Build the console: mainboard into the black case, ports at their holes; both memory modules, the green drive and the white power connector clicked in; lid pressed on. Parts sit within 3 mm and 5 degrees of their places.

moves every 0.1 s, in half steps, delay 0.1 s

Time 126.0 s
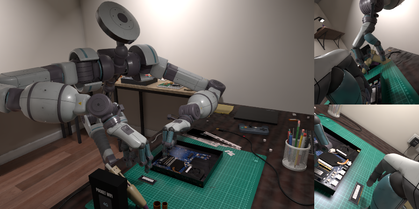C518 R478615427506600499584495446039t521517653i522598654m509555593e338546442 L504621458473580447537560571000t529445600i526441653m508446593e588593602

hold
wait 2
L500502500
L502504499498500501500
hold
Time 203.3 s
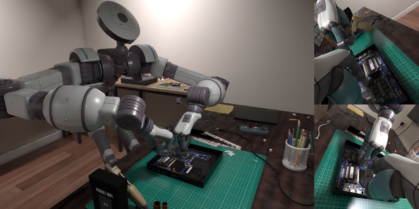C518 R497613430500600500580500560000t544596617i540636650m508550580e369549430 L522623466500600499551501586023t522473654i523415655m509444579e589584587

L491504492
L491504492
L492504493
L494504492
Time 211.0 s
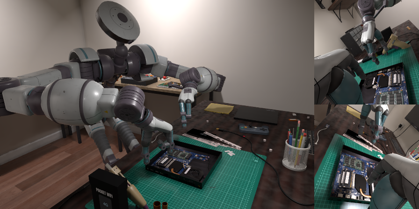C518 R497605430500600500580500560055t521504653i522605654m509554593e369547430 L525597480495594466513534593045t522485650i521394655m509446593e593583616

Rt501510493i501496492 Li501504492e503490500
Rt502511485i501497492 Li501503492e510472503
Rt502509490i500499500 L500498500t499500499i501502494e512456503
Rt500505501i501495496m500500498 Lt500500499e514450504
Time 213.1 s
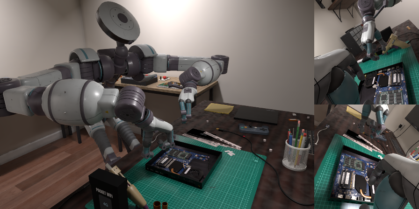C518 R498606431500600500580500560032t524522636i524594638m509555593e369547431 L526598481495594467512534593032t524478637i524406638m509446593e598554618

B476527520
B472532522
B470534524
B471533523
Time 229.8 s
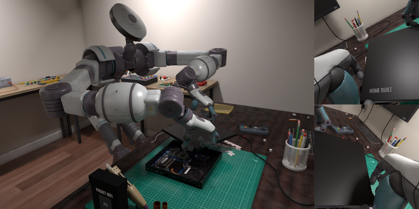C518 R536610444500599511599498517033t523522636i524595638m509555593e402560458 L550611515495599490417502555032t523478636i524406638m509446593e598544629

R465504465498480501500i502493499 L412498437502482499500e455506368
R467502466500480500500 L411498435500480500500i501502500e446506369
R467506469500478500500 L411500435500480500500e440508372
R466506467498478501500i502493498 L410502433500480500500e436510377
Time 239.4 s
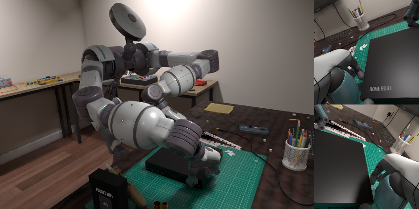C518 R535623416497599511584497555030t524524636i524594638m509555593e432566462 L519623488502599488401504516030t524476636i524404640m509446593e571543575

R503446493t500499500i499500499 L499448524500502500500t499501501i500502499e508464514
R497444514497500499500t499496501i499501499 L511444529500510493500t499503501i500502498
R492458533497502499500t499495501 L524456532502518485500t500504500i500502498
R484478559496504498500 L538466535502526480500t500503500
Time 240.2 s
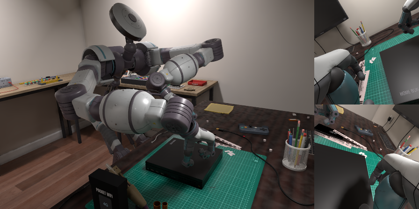C518 R532612429499600506585497553032t524522636i524594638m509555593e414562459 L528608500515598487409519538031t524478636i524406638m509446593e579526587

R478500594497506495500e424502502 L544474537500528477500e525456560
R481504587497504495500e437502504 L529484524501518486500
R480512575498504497500e447504505 L513494511501508494500
R488526545501502497500e472510503
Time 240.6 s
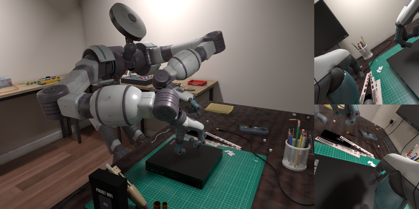C518 R528612448503600502587497550032t524522636i524594638m509555593e398562459 L537602507527595483422532553032t524478636i524406638m509446593e583518598

R495538515e488514503
R500532500
hold
hold
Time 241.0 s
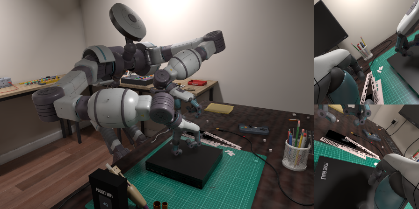C518 R526617453504600502587496549032t524522636i524594638m509555593e394564459 L537603507528595483422532554032t524478636i524406638m509446593e584518598

L498500501
hold
hold
R501502497
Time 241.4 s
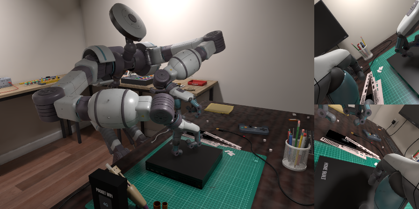C518 R526617453504600502587496549032t524522636i524594638m509555593e394564459 L537603507528595483422532554032t524478636i524406638m509446593e584518598

R501504497
R500508496
R500510496500502500500
R500510496
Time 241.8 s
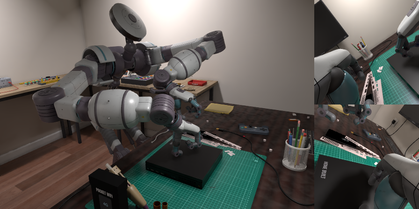C518 R526618453504600502587496549032t524522636i524594638m509555593e394565460 L537603507528595483422532554032t524478636i524406638m509446593e584518598

R500510496500502500500
R499510494
R500500500
hold
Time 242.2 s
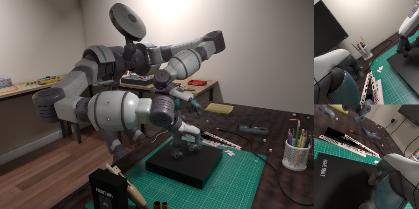C518 R526619452504600502588496548031t524523635i524594638m509555593e394565460 L537603507528595483422532554032t524478636i524406638m509446593e584518598

hold
hold
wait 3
R500506500
R500510500
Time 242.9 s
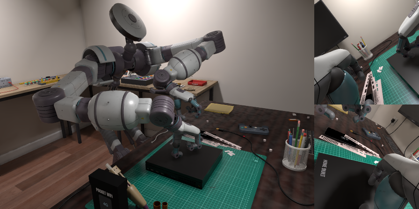C518 R526619452504600502588496548032t524522636i524594638m509555593e394565460 L537603507528595483422532554032t524478636i524406638m509446593e584518598

R500516500t500499501
R500522500
R500524500502500499500
R500528500t500498502
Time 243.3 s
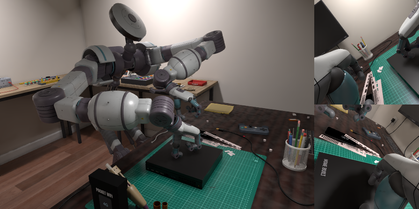C518 R526620452504600502588496548031t523523635i524594638m509555593e394566460 L536602507528595483422532554032t524478636i524406638m509446593e584518598

R500530500
R500532500t501497503
hold
hold
R502494499
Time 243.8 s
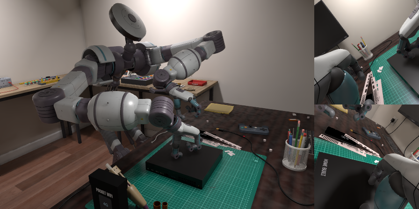C518 R526620452504600502588495548031t523523635i524594638m509555593e394566460 L536602508528595483422532554032t524478636i524406638m509446593e584518598

R502482499t501497503
R498462497t501496503
R489450493t500500499
R470434478t500502499e476468499
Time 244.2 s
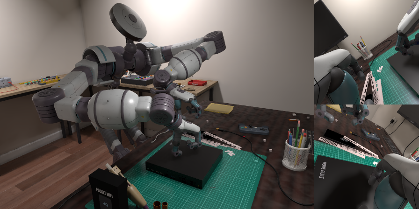C518 R526615452504600503588495548034t524520638i524594638m509555593e394565460 L537603507527595484422532554032t524478636i524406638m509446593e584518598

R455434464t499502498
R446436454
R442438451
R442438451
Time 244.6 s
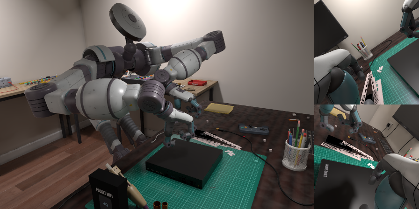C518 R517602445505600502588495548032t524522636i524594638m509555593e388560460 L537603507528595483422532554032t524478636i524406638m509446593e584518598

R447440455
R466460472
R485484488
hold
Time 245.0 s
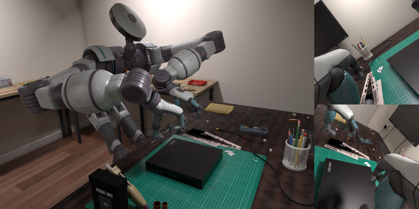C518 R508592437505600503588494548032t523522636i524594638m509555593e382556460 L537603507528595483422532554032t524478636i524406638m509446593e584518598

hold
hold
hold
R501500502
R501500502
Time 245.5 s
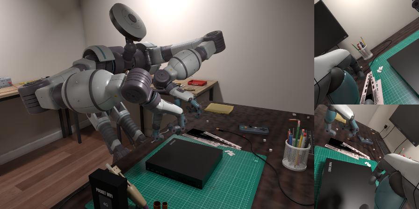C518 R508592437504600503588495548032t523522636i524594638m509555593e382556460 L537603507528595483422532554032t524478636i524406638m509446593e584518598

hold
hold
hold
hold
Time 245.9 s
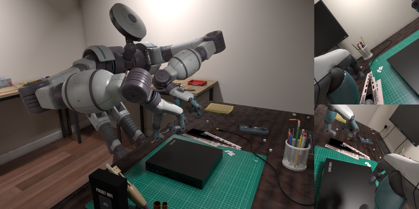C518 R508592437504600503588495548032t523522636i524594638m509555593e382556460 L537603507528595483422532554032t524478636i524406638m509446593e584518598

hold
hold
hold
hold
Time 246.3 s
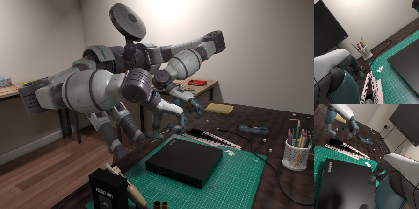C518 R508592437504600503588495548032t523522636i524594638m509555593e382556460 L537603507528595483422532554032t524478636i524406638m509446593e584518598

done
